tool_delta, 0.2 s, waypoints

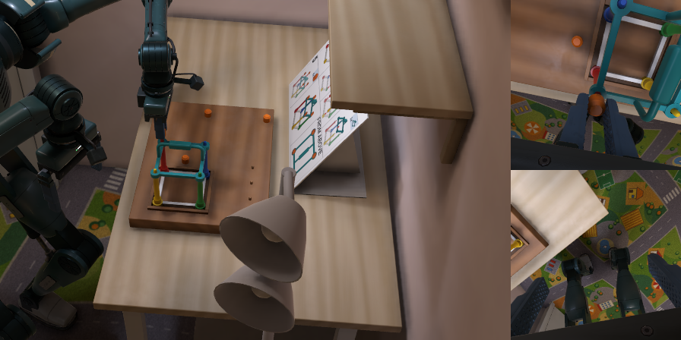R -283 946 852, 0 100 0, -47 0 -88, 110. L -162 1084 1153, 0 100 0, -6 0 -100, 18. Base. Camera 1262, 4 72 69, 100 -5 0

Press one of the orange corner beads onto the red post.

R500500500 L500501502500501499482 B499501500
